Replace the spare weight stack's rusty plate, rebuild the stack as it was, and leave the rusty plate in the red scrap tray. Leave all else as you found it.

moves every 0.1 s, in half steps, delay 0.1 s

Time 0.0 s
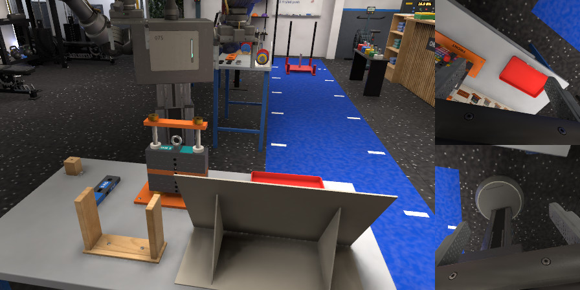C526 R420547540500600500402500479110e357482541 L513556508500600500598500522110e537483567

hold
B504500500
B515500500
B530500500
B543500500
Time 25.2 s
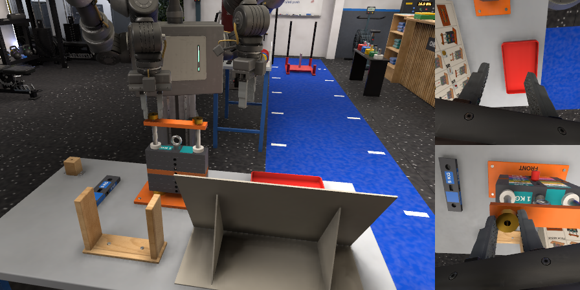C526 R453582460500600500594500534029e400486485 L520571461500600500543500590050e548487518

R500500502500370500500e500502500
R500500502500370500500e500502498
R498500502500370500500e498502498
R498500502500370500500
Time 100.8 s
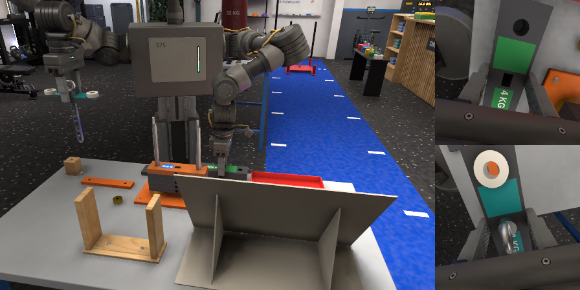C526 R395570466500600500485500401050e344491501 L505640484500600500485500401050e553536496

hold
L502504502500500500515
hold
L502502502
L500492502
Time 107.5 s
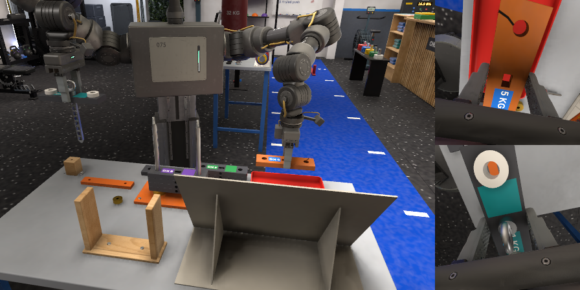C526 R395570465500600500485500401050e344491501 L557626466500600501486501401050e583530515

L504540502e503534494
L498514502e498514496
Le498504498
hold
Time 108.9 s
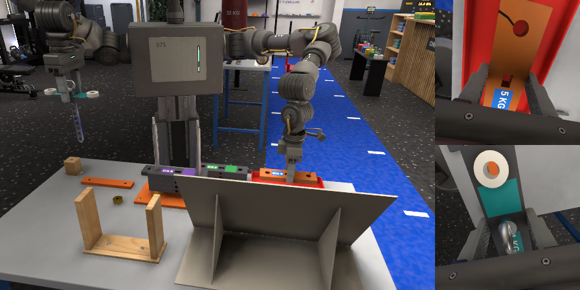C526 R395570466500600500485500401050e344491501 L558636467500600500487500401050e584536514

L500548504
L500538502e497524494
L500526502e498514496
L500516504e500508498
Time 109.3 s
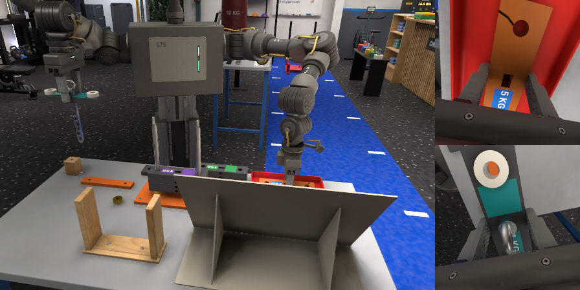C526 R395570465500600500485500401050e344491501 L558646466500600500486500401050e583543512

L499506506e500502500
hold
hold
hold
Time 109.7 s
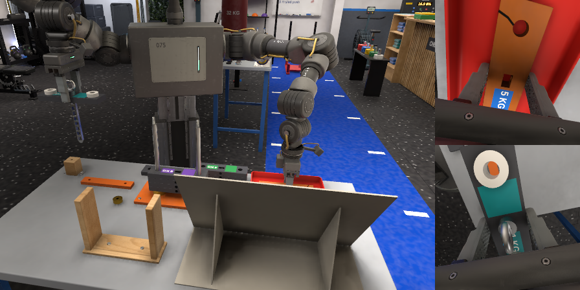C526 R395570466500600500485500401050e344491501 L558647467500600500487500401050e583543512

hold
L500502502500500500515
L500500502
hold
L502492502
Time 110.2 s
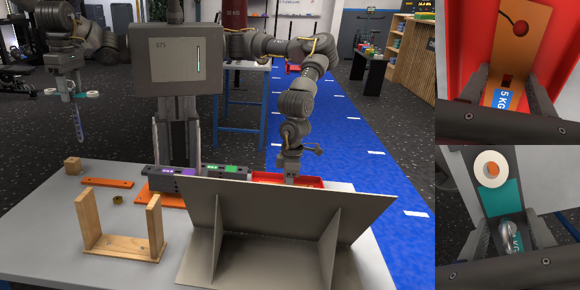C526 R395570466500600500485500401050e344491501 L558647467500600499487499401061e582543512

L502458502
L496420504500500500505
L469398511
L439402521e488434503
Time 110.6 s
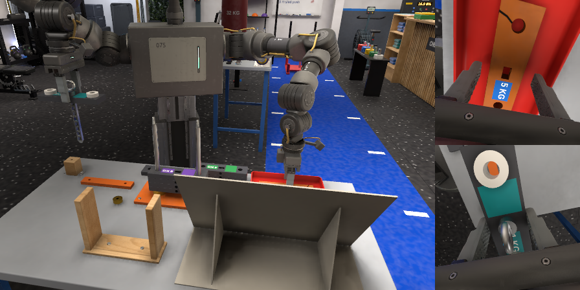C526 R395570465500600500485500401050e344491501 L557637467500600500487500401070e583535514

L402438527e470454484
L378478532e450482464
L365508535e439504453
L363514537e431508450
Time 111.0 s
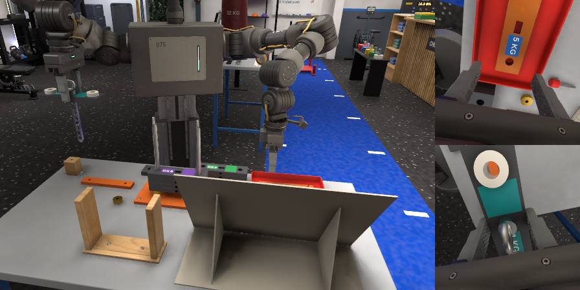C526 R395570466500600500485500401050e344491501 L537627472501600500487500401070e575530508

L367514537500502502500
L365514539
L363514539
L365514537
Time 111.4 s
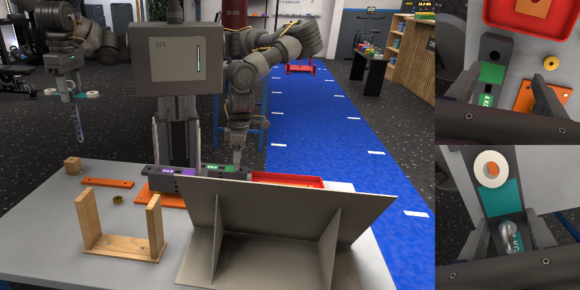C526 R395570466500600500485500401050e344491501 L510630479500600499486499401070e558533498

L363514537e380512460
L367514535
L367512537
L371512538500502500500
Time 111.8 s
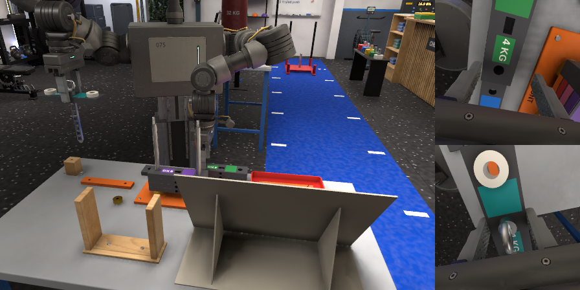C526 R395570466500600500485500401050e344491501 L482633486500600500486500401070e533536491

L386510533
L402510527
L431506518500500502500
L454504513
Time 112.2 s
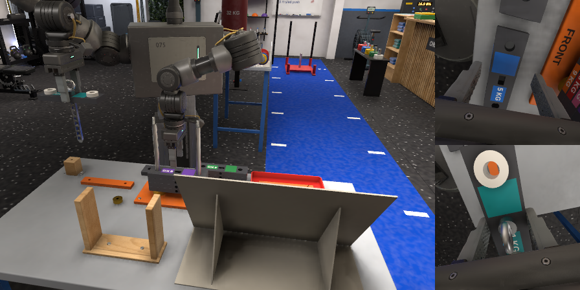C526 R395570466500600500485500401050e344491501 L460635491501600500485500401070e513540490

L479500508
hold
hold
L502500502
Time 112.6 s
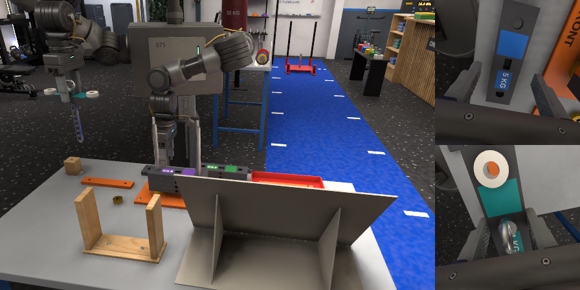C526 R395570466500600500485500401050e344491501 L456635492500600500485500401070e511541490

hold
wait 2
L504500500
hold
hold
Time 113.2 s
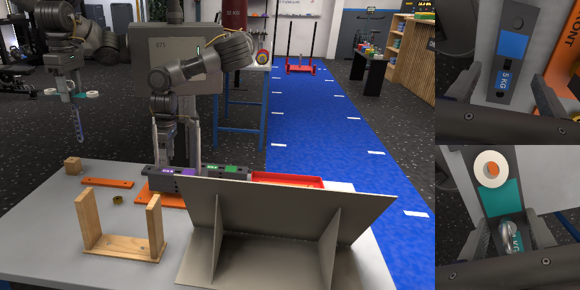C526 R395570466500600500485500401050e344491501 L456635492500600500485500401070e511541490

hold
L502524502
L502548502e492532499
L502552504e492536499
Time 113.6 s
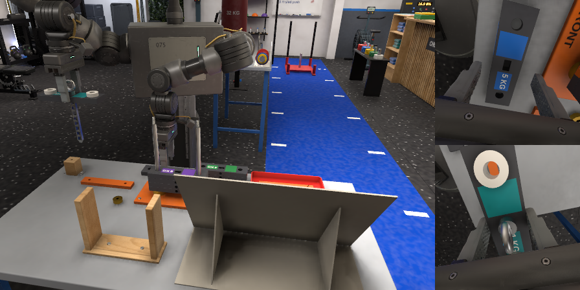C526 R395570466500600500485500401050e344491501 L456639492500600500485500401070e510544490

L500540502e494526497
L500528502
L502520502500500500500
L500512502
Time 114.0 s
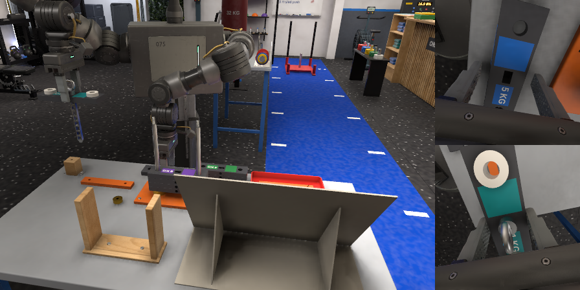C526 R395570466500600500485500401050e344491500 L456646492500600500485500401070e509549490

L502504502500500500460
L502502502500500500460
L502502502500500500460
L500502500500500500460
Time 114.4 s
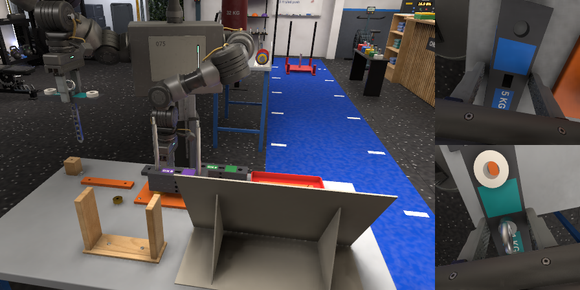C526 R395570466500600500485500401050e344491500 L456648492500600500485500401050e509549490

L502500502500500500490
L502500502500500500490
L502500502500500500490
hold
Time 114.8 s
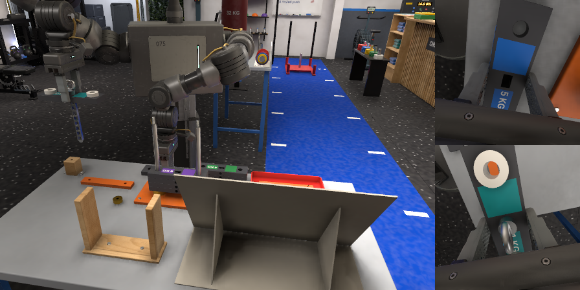C526 R395570466500600500485500401050e344491500 L456648492500600500485500401050e509549490

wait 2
L500476502
L500448502
L498410500
L500384502
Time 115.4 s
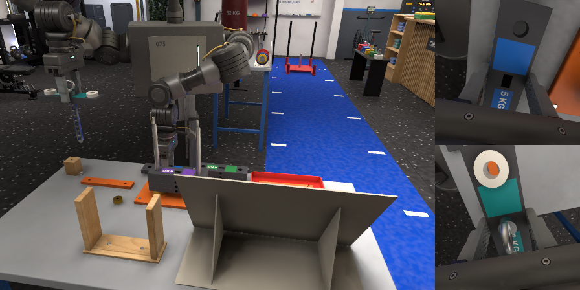C526 R395570465500600500485500401050e344491500 L456642492500600500485500401050e510543490

L500372504e515408510
L502374504e512396517
L502378502e507386527
L500378500e509390531
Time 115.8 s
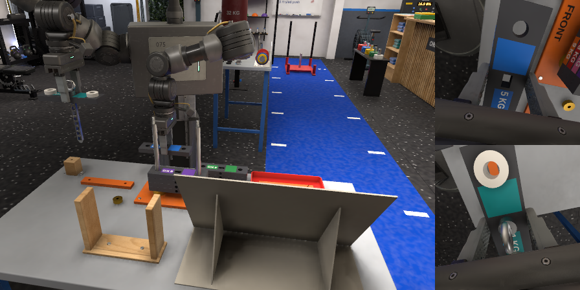C526 R395570466500600500485500401050e344491501 L456619492500600500485500401050e512524493

L500376500e513406532
L502378496e514406538
L510382483e515402546
L516386468e515412546
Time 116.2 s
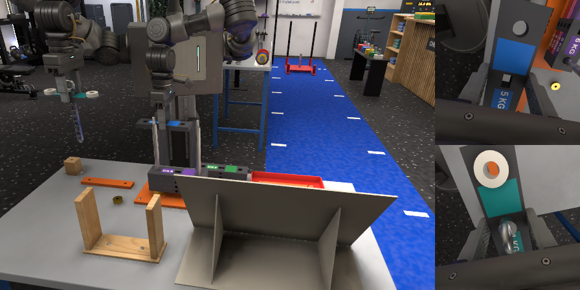C526 R395570465500600500485500401050e344491501 L456596491501600500485500401050e515505501

L522398448e516434538
L530414429e511454529
L538440412e502472518
L543460402e495488507
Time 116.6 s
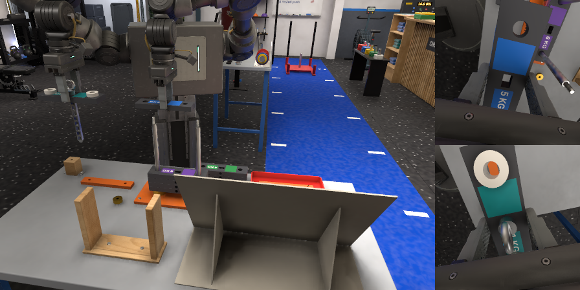C526 R395570466500600500485500401050e344491501 L461578480500600501485501401050e517495506

L544482400e486504498
L541498408e481514492
L530512435e483520488
L518518464e493520487
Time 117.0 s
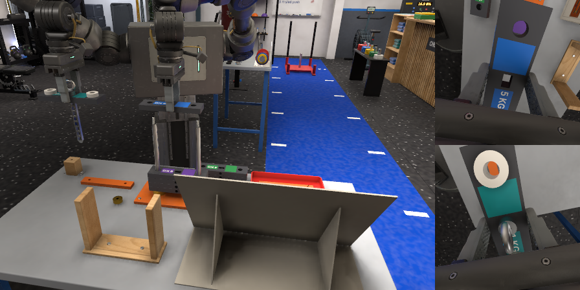C526 R395570465500600500485500401050e344491501 L469576460500600501485501401050e514498505

L507524491e499518490
L502522500e503514492
L501512506e503508494
Le502500498
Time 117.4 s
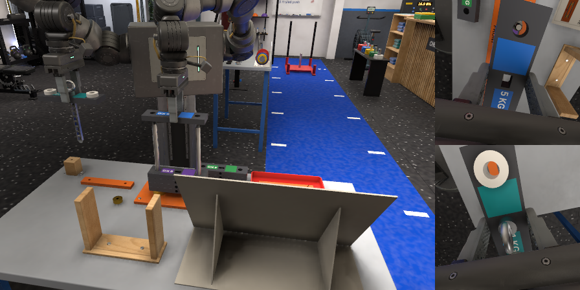C526 R395570465500600500485500401050e344491501 L471582457500600500485500401050e514501503

hold
L500492504
hold
L502498504
L504510504
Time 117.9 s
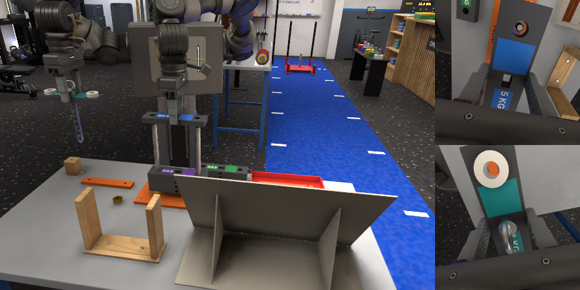C526 R395570465500600500485500401050e344491501 L471582457500600500485500401050e514501503

L504520504
L502526504
L502540504
L502560504
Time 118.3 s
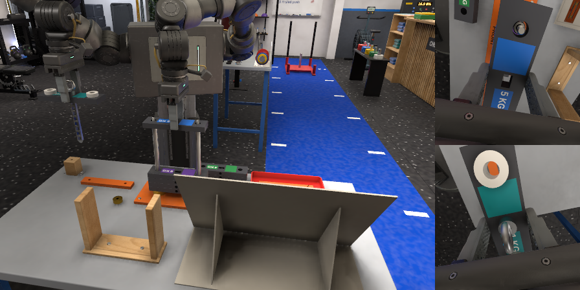C526 R395570465500600500485500401050e344491501 L471588457500600500485500401050e515505500

L502578504498500502500e509548477
L502584502496500502500e508548479
L502586504496500502500e508552479
L502584504494500501500e506554479
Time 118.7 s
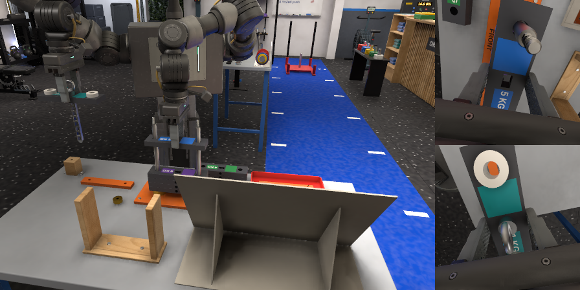C526 R395570465500600500485500401050e344491501 L471605457500600499485499401050e517516495

L502576504e504552482
L500558504e501540488
L500540504e499530492
L500526504e499522494
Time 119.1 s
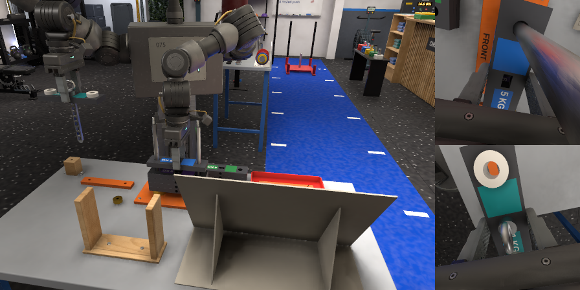C526 R395570465500600500485500401050e344491501 L471621457500600497485497401050e517526492

L500512504e500514496
L502500504e500500500
Le500498500
hold
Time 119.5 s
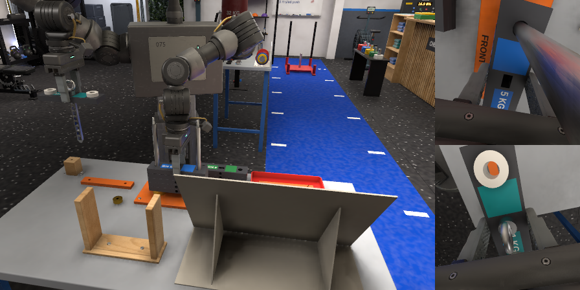C526 R395570466500600500485500401050e344491501 L471624457500600497485497401050e517527492

hold
L502504504498500502515
hold
L502500502
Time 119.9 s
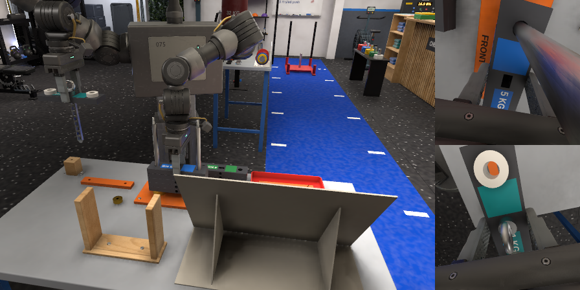C526 R395570466500600500485500401050e344491501 L471624457499600496485496401063e518527492

L502488500500500500500
L502454502
L500416502
L500382502504500498500e495418528
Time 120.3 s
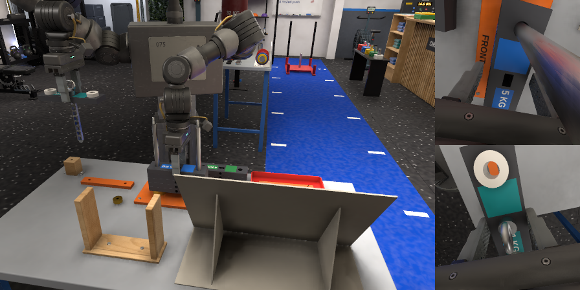C526 R395570465500600500485500401050e344491501 L471619457499600496485496401065e518522493

L505370511508500499505
L516390536
L535430566
L556484591
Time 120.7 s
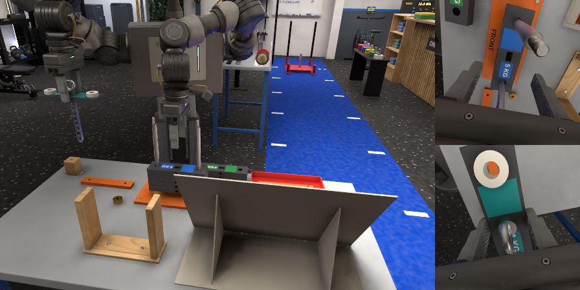C526 R394570466500600500485500401050e344491501 L472596461500600500485500401070e523507499

L575524601
L597550589e608514510
L611556571
L609572551
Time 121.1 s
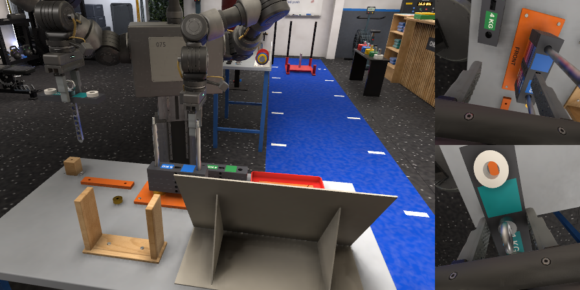C526 R395570466500600500485500401050e344491501 L488601479500600499485499401070e544508502

L595588535
L560598519
L529596509
L508574503
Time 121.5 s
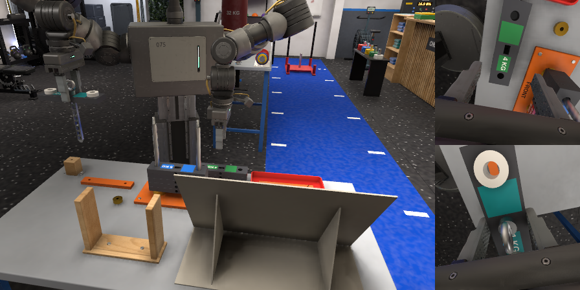C526 R395570466500600500485500401050e344491501 L504619485499600500485500401070e556522500

L502548502e493534487
L500524502e493514493
hold
hold
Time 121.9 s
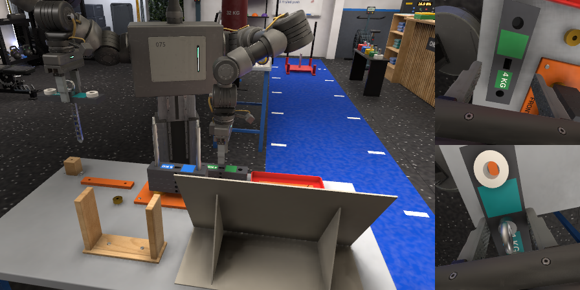C526 R395570466500600500485500401050e344491501 L505628485500600500485500401070e555526499

hold
hold
L500522502
L502546502
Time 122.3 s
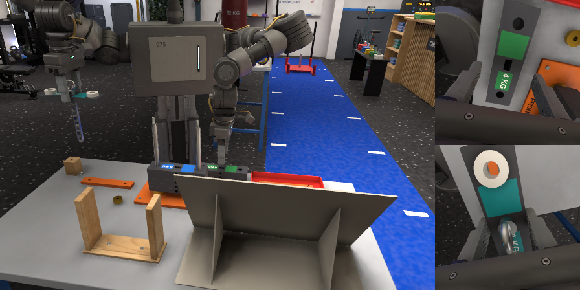C526 R395570466500600500485500401050e344491501 L505628485500600500485500401070e555526499

L504554502
L504542500
L502528500
L500518502
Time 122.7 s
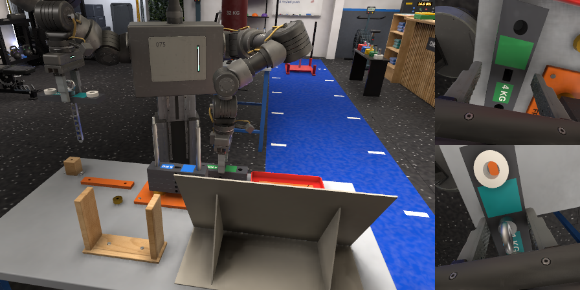C526 R395570466500600500485500401050e344491501 L505637485500600500485500401070e555534497

L500512502
L500506502500502500460
L502502502500500500460
L502502502500500500460
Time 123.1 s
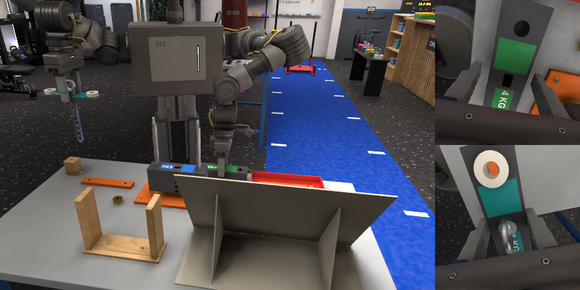C526 R395570466500600500485500401050e344491501 L505640485500600500484500401068e555536496

L502500502500500500460
L502500502500500500460
L502500502500500500490
L502500502500500500490
L502500502500500500490
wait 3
L502476502
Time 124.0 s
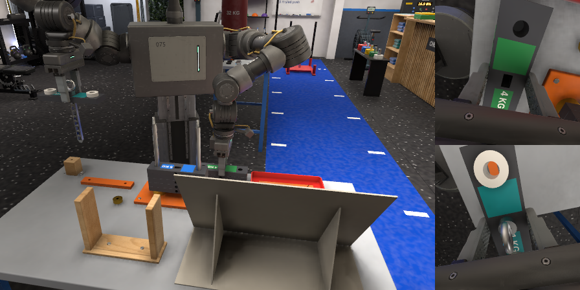C526 R395570466500600500485500401050e344491501 L505640485500600500485500401050e555536496

L500448502e499454508
L498410500
L496382502
L492372499
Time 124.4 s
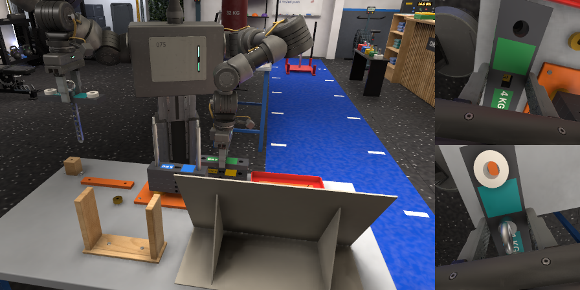C526 R395570465500600500485500401050e344491501 L505626485500600500485500401050e556525499

L487376492
L479380486e483418528
L474384479e473420527
L463388474e463430522
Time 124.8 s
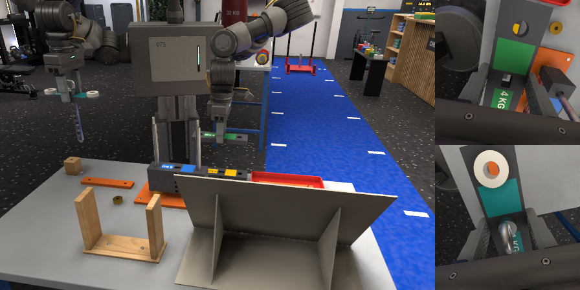C526 R395570465500600500485500401050e344491501 L501603482500600501485501401050e553509505

L455394469e452438517
L446400462e438444513
L443406455498500500500e426450510
L435414450e415460506
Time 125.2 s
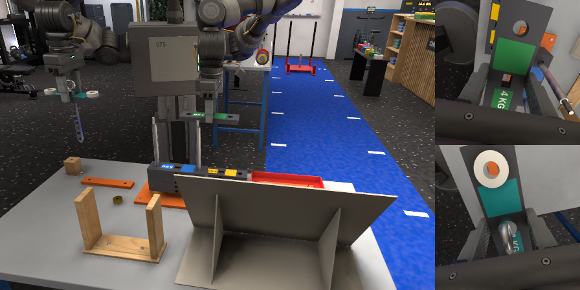C526 R395570466500600500485500401050e344491501 L491584474500600501485501401050e542498507

L430424446e405468505
L424434443e391474506
L426446443e384482507
L439482455e405504499
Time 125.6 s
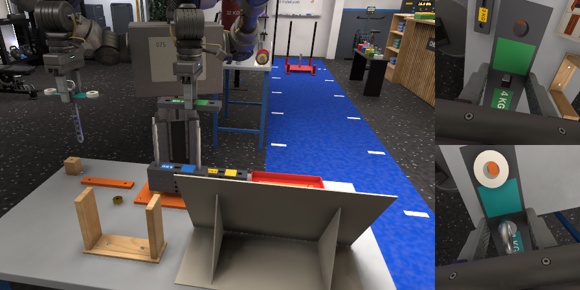C526 R395570465500600500485500401050e344491501 L477572462500600501485501401050e520493508

L455518467e439524487
L480540484e476530481
L497538494e500524484
L506532503e509518489
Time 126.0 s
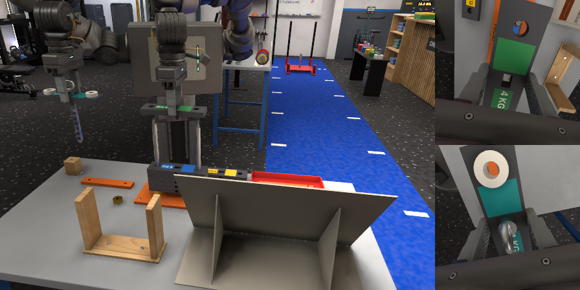C526 R395570465500600500485500401050e344491501 L470578457500600500485500401050e513498505

L503522506e509514491
L501510508e505506494
L499498506e502500498
Le500498502
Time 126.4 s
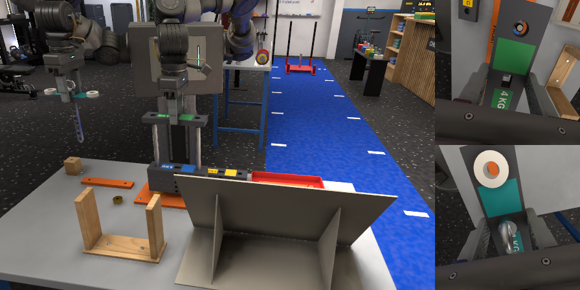C526 R395570465500600500485500401050e344491501 L471582457500600500485500401050e514500503

hold
hold
hold
hold
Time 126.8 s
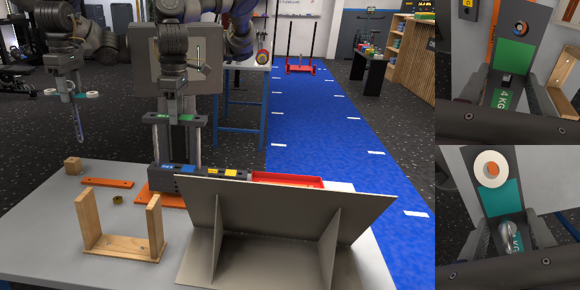C526 R395570465500600500485500401050e344491501 L471582457500600500485500401050e514500503

L501492506
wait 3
L501502506
L501512506
L502522504
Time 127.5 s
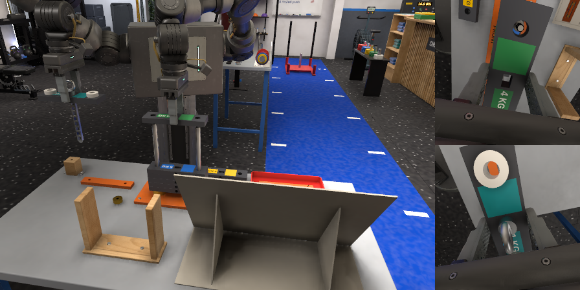C526 R395570465500600500485500401050e344491501 L471584457500600500485500401050e514501503

L502526502
L502544504
L502560504e506536481
L502574504e508544479
